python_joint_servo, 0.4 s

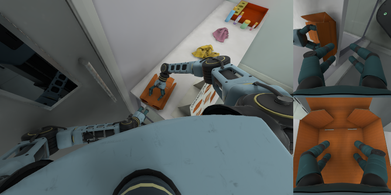R joints 59 34 -106 57 127 -67 -37, 394 -177 28, -43 47 -77, 74 67 0, 58, tips 19 -37 131, 19 37 131, -19 38 131, -19 -39 132. L joints 37 30 -104 119 -4 -62 64, 271 -47 85, 42 -45 -79, -54 58 -61, 35, tips 19 25 131, 19 -26 131, -19 -25 131, -19 26 131. Torso joints 841. Base. Head -17 66. Camera 106 -17 718, 39 -12 -91, -30 -95 0
right.servo_j([1.036, 0.589, -1.844, 0.987, 2.208, -1.166, -0.640])
right.gripper.move(0.058)
right.move_thumb(0.019, -0.037, 0.131)
right.move_index(0.019, 0.037, 0.131)
right.move_middle(-0.019, 0.038, 0.131)
right.move_ring(-0.019, -0.039, 0.132)
left.servo_j([0.644, 0.517, -1.815, 2.072, -0.071, -1.081, 1.108])
left.gripper.move(0.035)
left.move_thumb(0.019, 0.025, 0.131)
left.move_index(0.019, -0.026, 0.131)
left.move_middle(-0.019, -0.025, 0.131)
left.move_ring(-0.019, 0.026, 0.131)
torso.move(0.841)
base.move(0.000, 0.000, 0.000)
head.move(-0.302, 1.151)

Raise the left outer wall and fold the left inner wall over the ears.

right.servo_j([1.009, 0.563, -1.841, 0.941, 2.218, -1.175, -0.671])
right.move_thumb(0.019, -0.037, 0.132)
right.move_index(0.019, 0.036, 0.131)
right.move_middle(-0.019, 0.039, 0.132)
right.move_ring(-0.019, -0.040, 0.132)
left.servo_j([0.614, 0.504, -1.782, 2.076, -0.177, -1.225, 1.164])
left.move_ring(-0.019, 0.025, 0.131)
torso.move(0.840)
head.move(-0.300, 1.149)
